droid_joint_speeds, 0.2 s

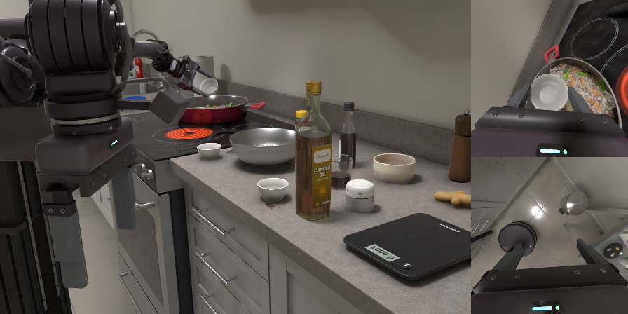R joints 5 131 -14 107 -70 37 106, 363 -493 208, 0 0 -100, 0 -100 0, 110. L joints 91 113 -101 32 -33 50 2, 149 932 158, 76 39 -53, -20 -63 -75, 75. Torso joints 757. Base. Camera 578 -894 426, -17 94 -29, 99 17 -4

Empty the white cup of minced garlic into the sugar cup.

[0.02, 0.03, 0.01, -0.01, -0.02, 0.04, -0.02, 0.00, -0.44, 0.19, 0.80, 0.55, -1.25, -0.38, 0.92, 0.41, -0.018, 0.000, 0.000, 0.00]
